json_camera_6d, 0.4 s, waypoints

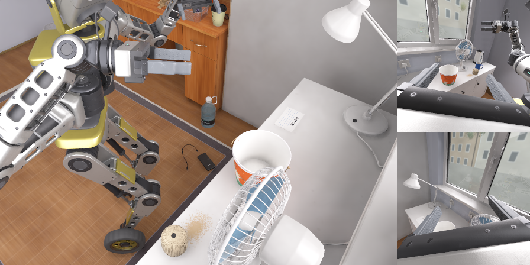R -27 -137 568, 100 5 6, 3 42 -91, 110. L 7 -404 998, 18 77 -61, -98 20 -4, 110. Camera 858, 0 -67 -74
{"right": {"position": [-0.027, -0.137, 0.568], "rotation": [0.066, -0.906, -0.419, 0.032, 0.422, -0.906], "gripper": 0.110}, "left": {"position": [0.007, -0.404, 0.998], "rotation": [-0.088, -0.604, -0.792, -0.979, 0.199, -0.044], "gripper": 0.110}}

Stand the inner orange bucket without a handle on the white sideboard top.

{"right": {"position": [-0.019, -0.128, 0.578], "rotation": [0.105, -0.895, -0.434, 0.029, 0.439, -0.898], "gripper": 0.092}, "left": {"position": [0.007, -0.404, 0.998], "rotation": [-0.088, -0.604, -0.792, -0.979, 0.199, -0.044], "gripper": 0.110}}
